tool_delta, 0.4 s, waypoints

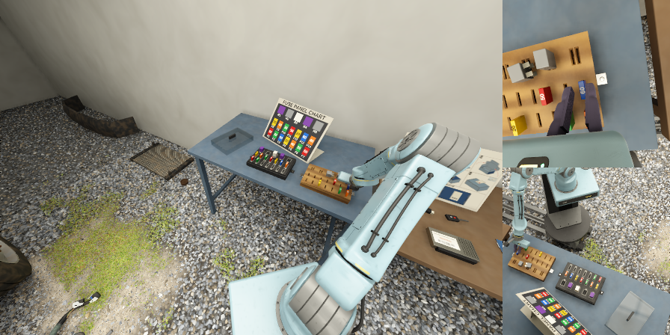R 510 637 563, 28 82 49, 86 0 -50, 19. Base. Head -12 43. Camera 713, 0 68 73, 100 0 0

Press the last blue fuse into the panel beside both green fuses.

R489498516500500500500 B500500500 E501500
